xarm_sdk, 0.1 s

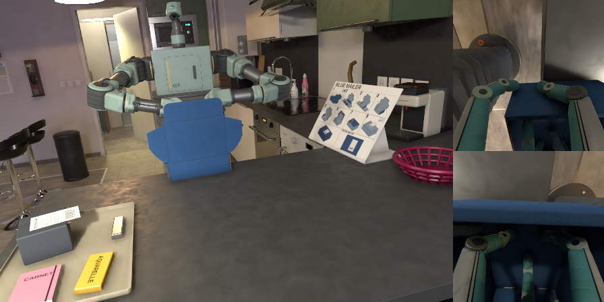R 422 -74 17, 0 0 -100, -89 45 0, 48, tips 0 -33 147, 26 16 146, -28 15 146. L 366 95 31, 0 1 -100, 88 47 0, 40, tips 0 25 145, 24 -13 145, -26 -17 146. Base. Camera 1639 -141 451, -94 19 -30, 22 97 -9
right.set_servo_cartesian([422.1, -74.0, 17.4, -179.7, -0.1, -116.7])
right.set_gripper_position(288)
right.move_thumb(0.0, -33.2, 146.8)
right.move_index(26.5, 16.2, 146.4)
right.move_middle(-28.3, 15.2, 146.2)
left.set_servo_cartesian([366.1, 94.7, 31.1, 179.9, -0.3, 117.9])
left.set_gripper_position(237)
left.move_thumb(0.0, 25.2, 145.3)
left.move_index(23.6, -13.4, 145.5)
left.move_middle(-26.2, -16.5, 145.9)
base.move(0.0, 0.0, 0.0)

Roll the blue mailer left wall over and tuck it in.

right.set_servo_cartesian([419.8, -74.6, 7.2, -180.0, -0.1, -116.6])
right.set_gripper_position(348)
right.move_thumb(0.0, -34.0, 147.3)
right.move_index(32.5, 21.2, 149.4)
right.move_middle(-32.9, 19.9, 148.1)
left.set_servo_cartesian([370.0, 91.9, 29.9, 179.9, 0.1, 117.4])
left.set_gripper_position(250)
left.move_thumb(0.0, 28.2, 145.9)
left.move_index(25.0, -14.4, 145.9)
left.move_middle(-26.2, -15.3, 145.9)
base.move(0.1, 0.1, 0.0)
